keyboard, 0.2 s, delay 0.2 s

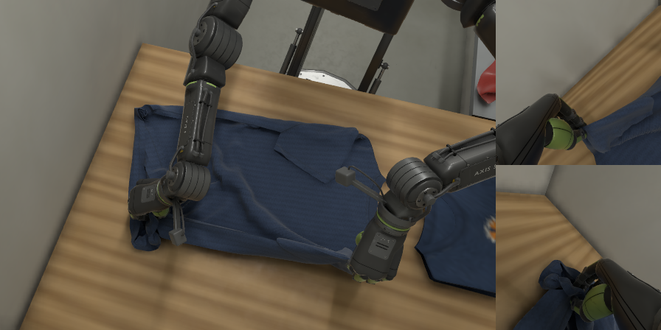R -207 944 252, 1 100 1, -100 1 1, 10, tips 16 38 122, 21 63 124, 4 63 124, -13 61 122, -28 63 109. L 210 822 128, 0 100 0, 39 0 92, 0, tips 16 -40 125, 22 -53 127, 6 -49 126, -12 -47 121, -28 -49 109. Base. Camera 970, 1 93 37, 100 -1 0

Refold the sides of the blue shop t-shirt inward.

R> z5 thumb 0 -2 1 index 0 1 0
